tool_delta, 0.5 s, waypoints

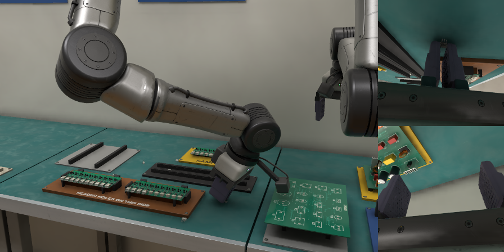R 364 234 868, 8 99 11, -83 0 56, 94. L 68 365 738, -36 90 24, -55 0 -84, 8. Base. Camera 1186, 0 28 96, 100 0 0

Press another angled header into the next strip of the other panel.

R500500500500500500500 L460519483513511533499
